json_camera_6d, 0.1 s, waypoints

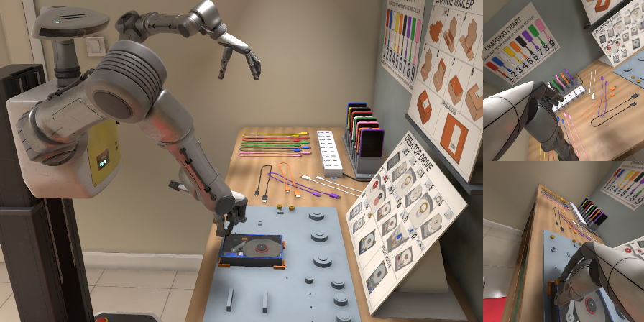R -33 180 1171, 5 91 41, 57 -36 74, 1, tips 18 38 123, 19 61 124, 7 48 68, -11 46 60. L -10 -292 1566, 3 93 38, -100 -1 9, 104, tips 9 10 133, 25 -112 135, 6 -113 135, -11 -113 131. Base. Camera 662, -2 -92 -38
{"right": {"position": [-0.033, 0.180, 1.171], "rotation": [-0.819, -0.200, 0.538, 0.572, -0.362, 0.736], "gripper": 0.001, "thumb": [0.018, 0.038, 0.123], "index": [0.019, 0.061, 0.124], "middle": [0.007, 0.048, 0.068], "ring": [-0.011, 0.046, 0.060]}, "left": {"position": [-0.010, -0.292, 1.566], "rotation": [-0.086, 0.380, -0.921, -0.996, -0.007, 0.090], "gripper": 0.104, "thumb": [0.009, 0.010, 0.133], "index": [0.025, -0.112, 0.135], "middle": [0.006, -0.113, 0.135], "ring": [-0.011, -0.113, 0.131]}, "base": [0.000, 0.000, 0.000]}

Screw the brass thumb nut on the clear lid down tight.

{"right": {"position": [-0.034, 0.181, 1.171], "rotation": [-0.825, -0.195, 0.531, 0.564, -0.362, 0.743], "gripper": 0.001, "thumb": [0.018, 0.048, 0.119], "index": [0.020, 0.053, 0.120], "middle": [0.007, 0.048, 0.068], "ring": [-0.011, 0.046, 0.060]}, "left": {"position": [-0.010, -0.292, 1.566], "rotation": [-0.087, 0.381, -0.921, -0.996, -0.009, 0.090], "gripper": 0.104, "thumb": [0.009, 0.010, 0.133], "index": [0.025, -0.112, 0.135], "middle": [0.006, -0.113, 0.135], "ring": [-0.011, -0.113, 0.131]}, "base": [0.000, -0.001, 0.001]}
